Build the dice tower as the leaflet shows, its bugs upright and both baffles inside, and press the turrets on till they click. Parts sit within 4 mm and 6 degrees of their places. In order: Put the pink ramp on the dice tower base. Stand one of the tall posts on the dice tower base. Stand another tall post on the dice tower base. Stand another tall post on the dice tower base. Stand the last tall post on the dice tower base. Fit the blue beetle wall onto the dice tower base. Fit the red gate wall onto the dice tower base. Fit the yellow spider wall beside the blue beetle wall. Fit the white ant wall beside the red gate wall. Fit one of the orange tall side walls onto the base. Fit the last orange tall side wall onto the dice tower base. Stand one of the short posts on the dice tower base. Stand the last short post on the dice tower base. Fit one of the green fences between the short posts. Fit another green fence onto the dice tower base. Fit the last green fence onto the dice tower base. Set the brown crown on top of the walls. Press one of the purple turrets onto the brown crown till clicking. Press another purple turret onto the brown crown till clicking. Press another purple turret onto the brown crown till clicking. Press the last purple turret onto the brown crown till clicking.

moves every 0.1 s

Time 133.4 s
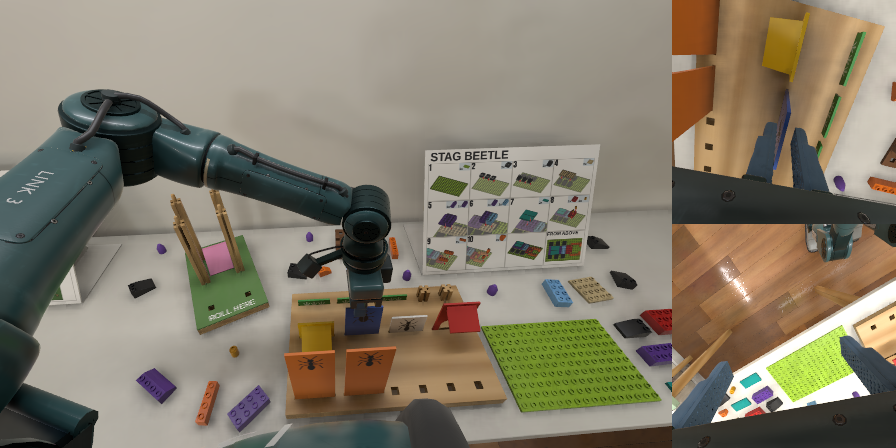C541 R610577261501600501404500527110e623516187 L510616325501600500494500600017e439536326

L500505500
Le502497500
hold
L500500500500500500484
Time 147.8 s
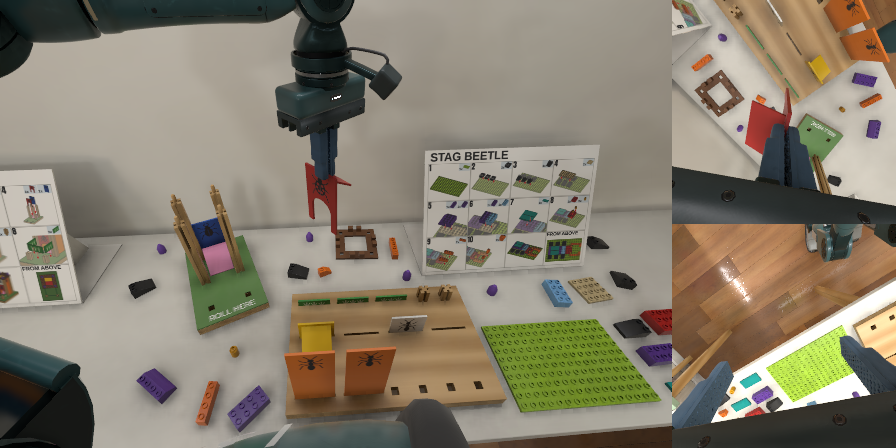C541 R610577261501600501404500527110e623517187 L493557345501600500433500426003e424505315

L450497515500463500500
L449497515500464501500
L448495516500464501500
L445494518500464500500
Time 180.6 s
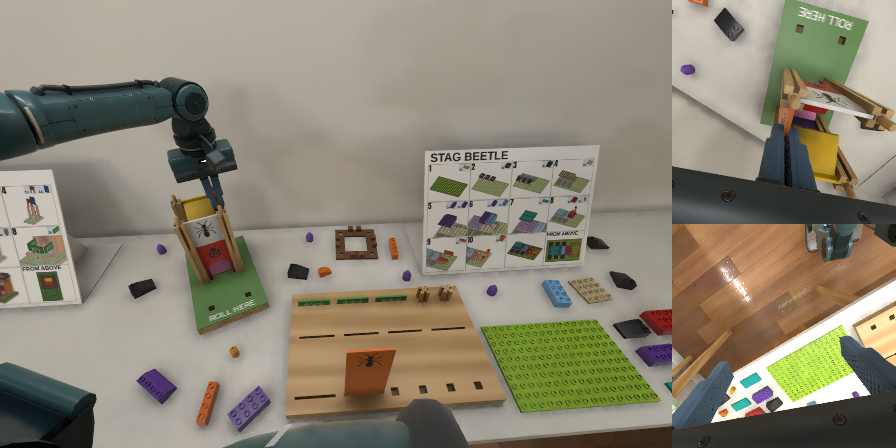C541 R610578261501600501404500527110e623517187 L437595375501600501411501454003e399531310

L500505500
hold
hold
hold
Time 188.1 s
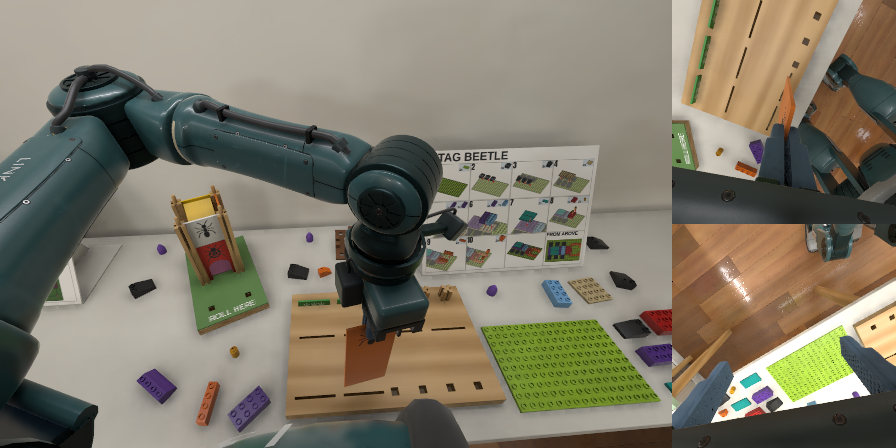C541 R610578261501600501404500527110e623517187 L511583298501600501530500405003e441528326

L489463509500465500500e483476494
L486466511499464500500e481479493
L484470512499464500500e478482492
L482473513500464500500
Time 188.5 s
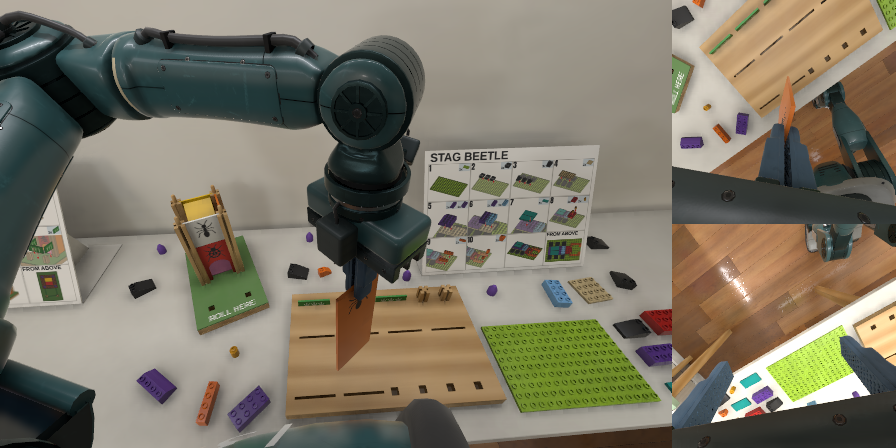C541 R610578261501600501404500527110e623517187 L506570301501600500569499427003e433519323

L481477514500464501500
L480479515500464501500
L480482515500464500500
L480484516500464500500e477490489
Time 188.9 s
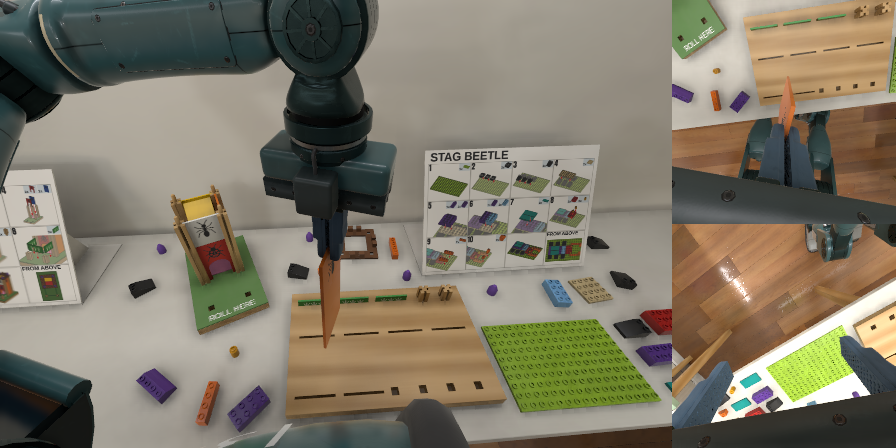C541 R610577261501600501404500527110e623517187 L498560307501600500596499471003e423515319

L479486516500464500500e477490488
L479487516500464501500e479491488
L479489516500464501500
L479489516500464500500
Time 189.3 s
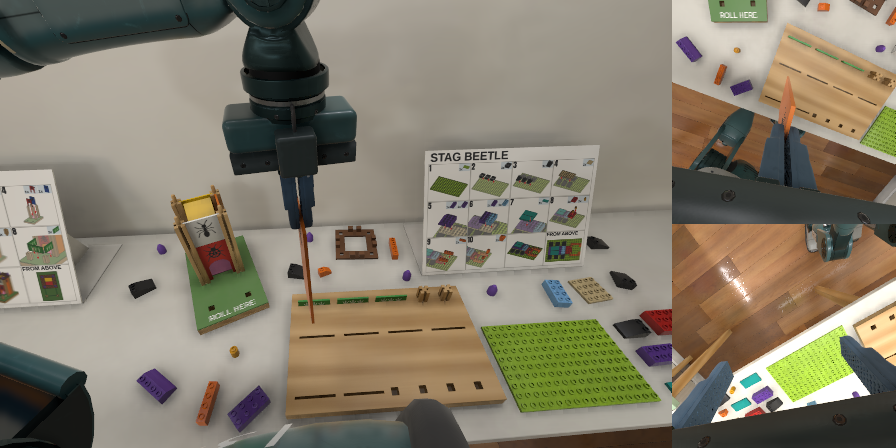C541 R610578261501600501404500527110e623517187 L488554315501600500596499529003e414512314

L479490516500464500500
L478490516500464500500
L479491516500464501500e484496489
L479491516500464501500e485496489
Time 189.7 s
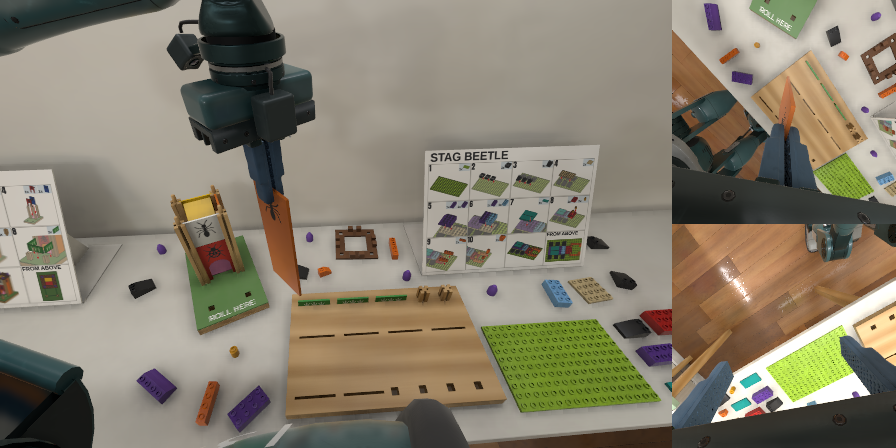C541 R610578261501600501404500527110e623517187 L479550321501600500568499573003e406511310

L479491516500464500500e486498489
L479492516500465500500e486500490
L478493516500464500500e487500490
L478493516500464501500
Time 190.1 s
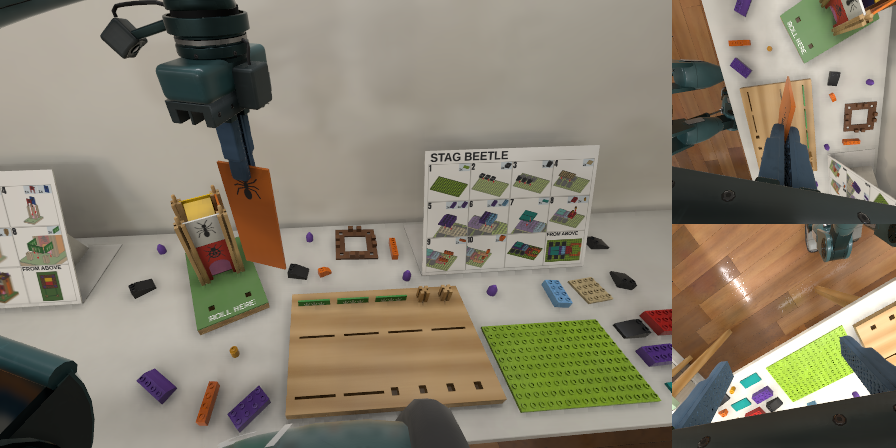C541 R610578261501600501404500527110e623517187 L471547328501600500523500597003e401511305

L478493516500464501500
L478493517500464500500
L478494517500464500500
L477495517500464500500e492499492
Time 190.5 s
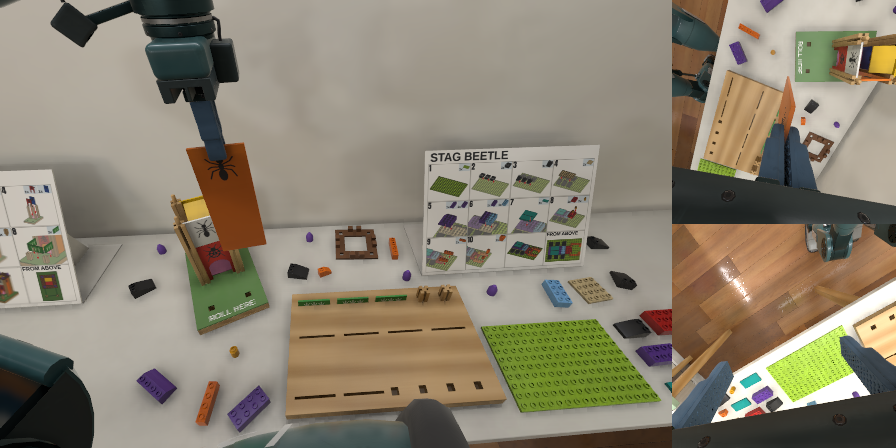C541 R610578261501600501404500527110e623517187 L461544335501600500471500596003e397512302

L477495517500464501500
L476495517501464500500
L476496518501465500500
L475496519500464500500
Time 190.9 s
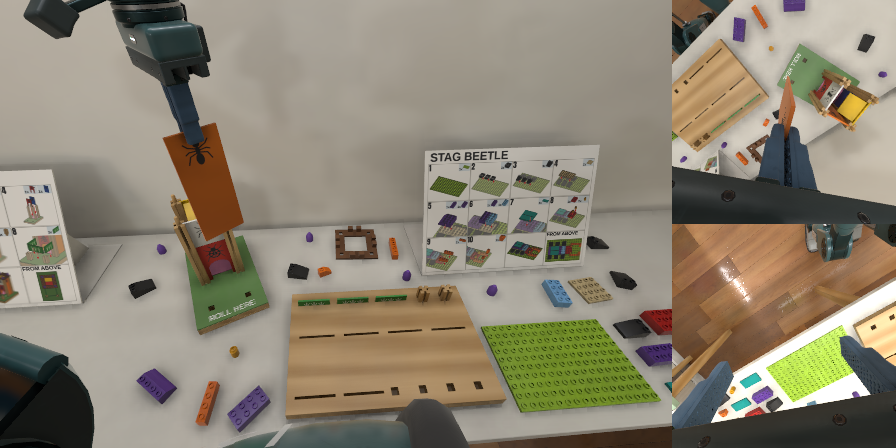C541 R610578261501600501404500527110e623517187 L451542342501600501427500569003e394512300

L474496519499464501500e496499495
L473497519500464501500e496498495
L472498520501464500500e496500496
L471499521500464500500e498501498
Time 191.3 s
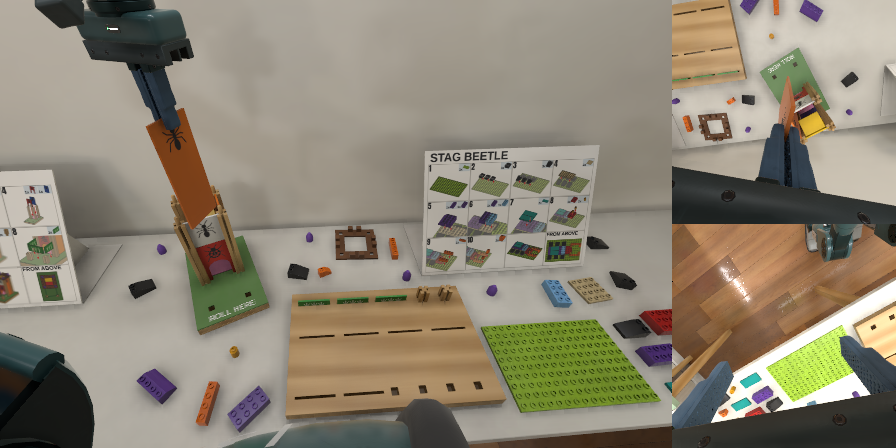C541 R610578261501600501404500527110e623517187 L440541350501600501403501523003e392512298

L470499523500464500500
L468500524500464501500
L466502525500465501500
L466506525500469500500
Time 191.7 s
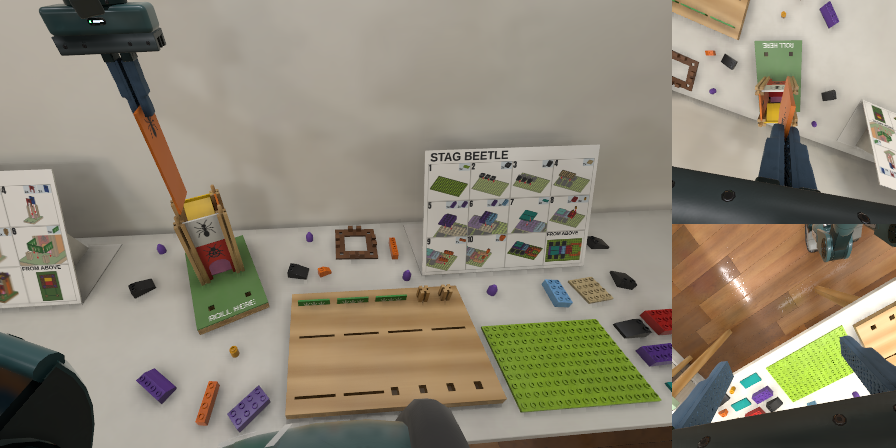C541 R610577261501600501404500527110e623517187 L427540360501600500404501472003e392512299

L473510520501480500500
L482512513
L492508506
hold
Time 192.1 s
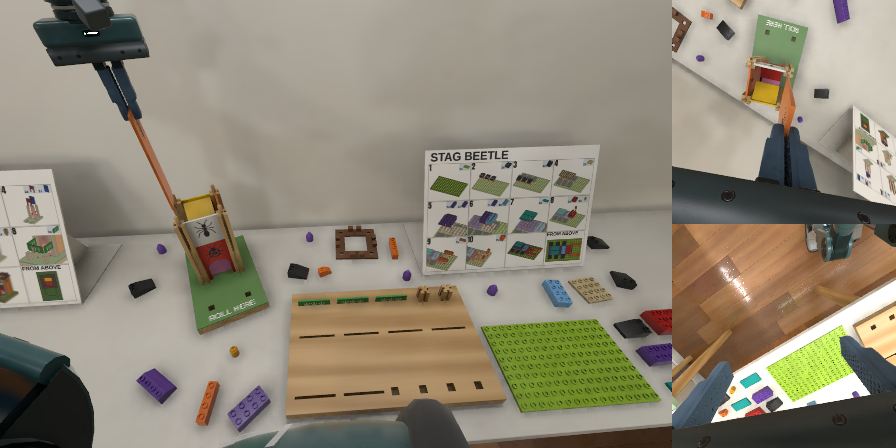C541 R610577261501600501404500527110e623517187 L419544366501600501410502455003e392514300

L500500500
L500500500
hold
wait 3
L500506500
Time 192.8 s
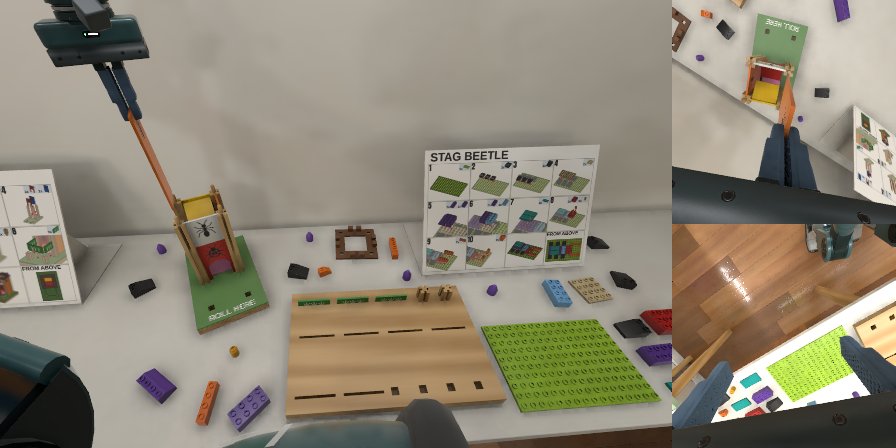C541 R610577261501600501404500527110e623517187 L419545366501600501410502456003e392514300

L499512499e497501498
L499516499
L500515500
L500514500
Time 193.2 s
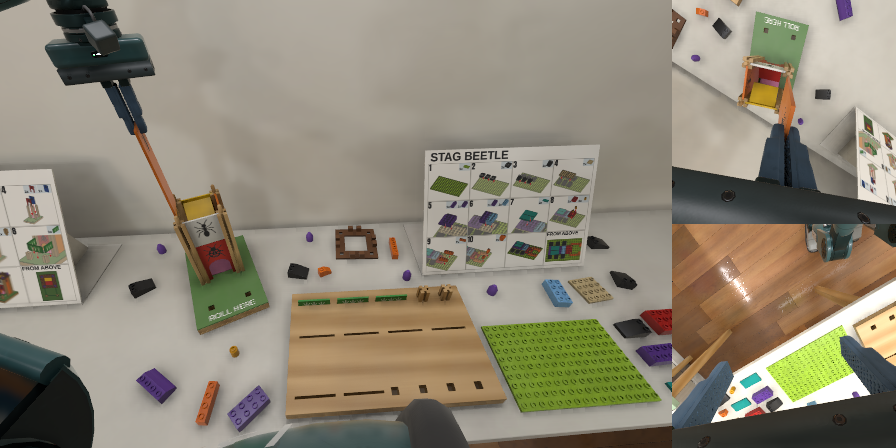C541 R610577261501600501404500527110e623517187 L419551366501600501410502456003e391516299

L500512500
L500508500
hold
hold
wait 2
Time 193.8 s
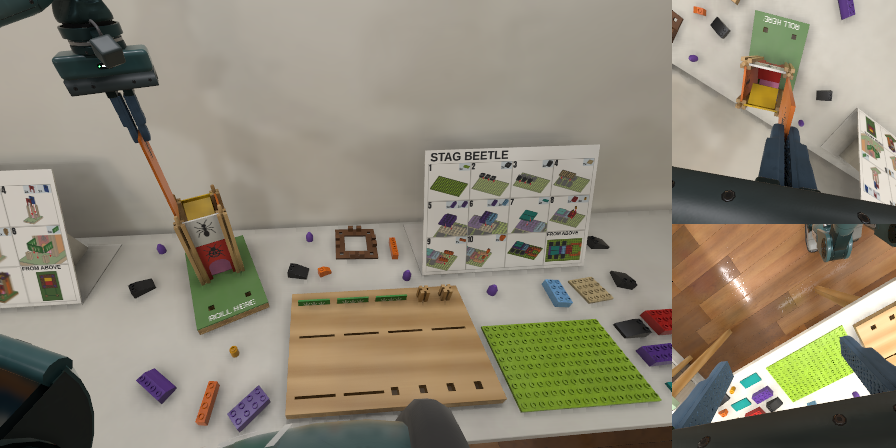C541 R610577261501600501404500527110e623517187 L419554366501600501410502456003e390517298

L500520500
L500540500
L500551500
L500550500e494513498
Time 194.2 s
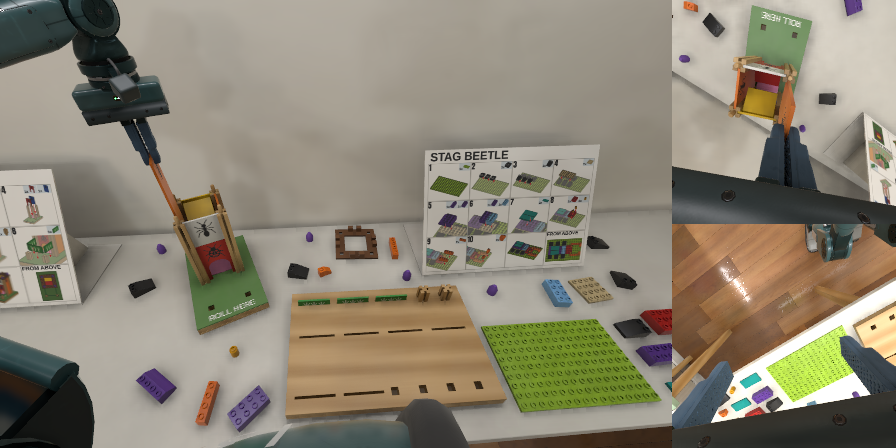C541 R610577261501600501404500527110e623517187 L419567366501600501410501456003e388522298

L500550500
L500550500
L500550500
L500547500500500500500
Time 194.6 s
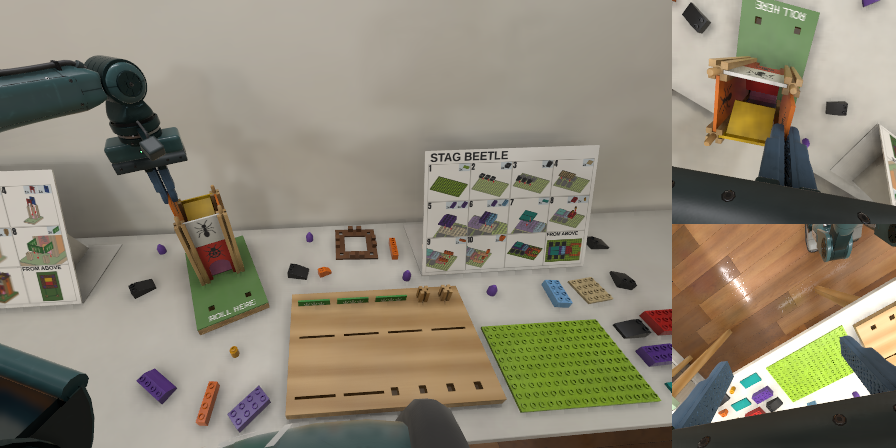C541 R610578261501600501404500527110e623517187 L419588367501600501410501456003e387528298

L500533499
L500516500500500500513
L500505500
hold
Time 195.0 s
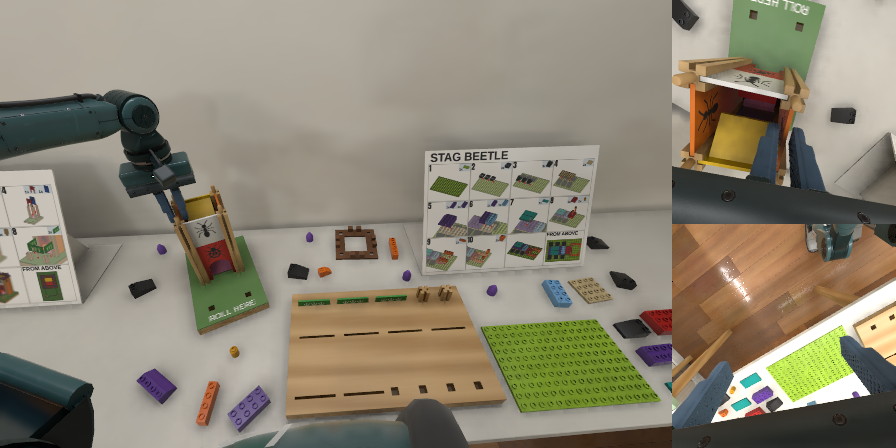C541 R610578261501600501404500527110e623517187 L419597367501600501410501455016e387531299

hold
hold
hold
L500490500
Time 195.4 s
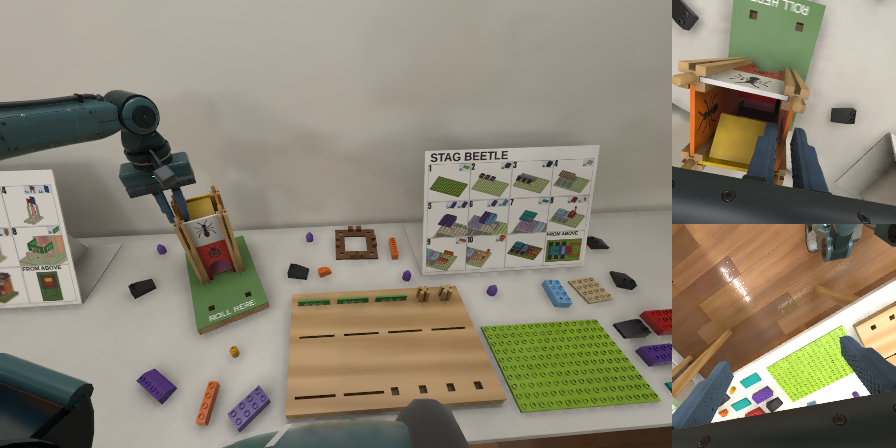C541 R610578261501600501404500527110e623517187 L419597367501600501410501455016e387531299

L502479499500502500500e500493499
L510465497500512500500e501487498
L520458495500523500517
L534468492500531500500
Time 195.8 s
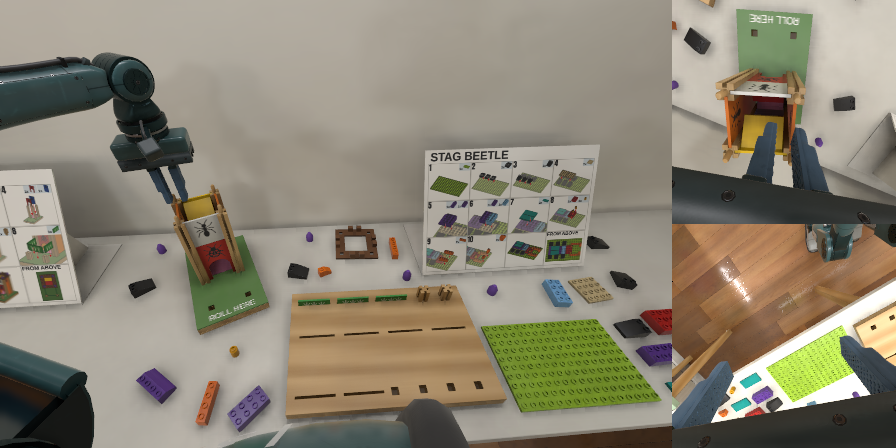C541 R610577261501600501404500527110e623517187 L424582365501600501403501476021e387526298

L544486488500535500500
L549498487500536500500
L548501488500536500500e516491514
L547507489500536500500
